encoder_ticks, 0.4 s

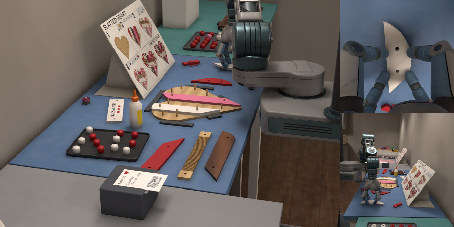R joints -13 88 49 74 0 57 -119, 349 -425 29, 0 0 -100, 72 70 0, 50, tips 0 -34 155, 36 0 156, 0 35 156, -33 0 155. Torso joints 580. Base. Camera 2 1707 783, 25 -87 -41, -96 -27 -1
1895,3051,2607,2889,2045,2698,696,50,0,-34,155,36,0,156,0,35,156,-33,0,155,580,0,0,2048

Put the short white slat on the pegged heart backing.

1842,3073,2527,2944,2044,2721,985,35,0,-11,145,-1,0,138,0,-1,137,2,0,137,580,0,0,2048
